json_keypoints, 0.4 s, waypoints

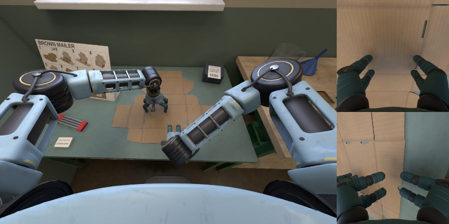R 324 -25 28, 47 0 -88, -88 0 -47, 25, tips 19 -21 109, 19 21 109, -19 21 109, -19 -21 109. L 501 66 30, 4 0 -100, 1 100 0, 84, tips 19 50 131, 19 -50 131, -19 -50 131, -19 50 131. Base. Head 0 57. Camera 124 0 578, 54 0 -84, 0 -100 0
{"right": {"points": [267.5, -24.8, 133.7, 344.0, -25.4, 38.5, 304.3, -25.4, 17.3], "thumb": [18.6, -20.7, 108.8], "index": [18.6, 20.6, 109.3], "middle": [-18.6, 20.6, 109.3], "ring": [-18.6, -20.7, 109.2]}, "left": {"points": [495.4, 66.6, 150.2, 501.1, 118.4, 30.2, 500.2, 14.2, 30.4], "thumb": [18.5, 50.1, 131.2], "index": [18.6, -50.3, 130.9], "middle": [-18.6, -50.3, 130.9], "ring": [-18.6, 49.9, 130.8]}, "base": [0.0, 0.0, 0.000], "head": [-0.001, 0.998]}

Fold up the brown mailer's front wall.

{"right": {"points": [267.6, -25.8, 133.3, 344.3, -25.9, 38.3, 304.1, -25.5, 16.8], "thumb": [18.6, -20.4, 108.9], "index": [18.6, 20.5, 109.4], "middle": [-18.6, 20.5, 109.4], "ring": [-18.6, -21.0, 109.4]}, "left": {"points": [493.2, 67.2, 129.4, 499.8, 118.3, 9.2, 499.3, 14.5, 9.9], "thumb": [18.5, 49.6, 131.4], "index": [18.6, -50.4, 131.2], "middle": [-18.6, -50.4, 131.2], "ring": [-18.6, 50.4, 131.6]}, "base": [0.0, 0.5, -0.001], "head": [0.015, 0.998]}
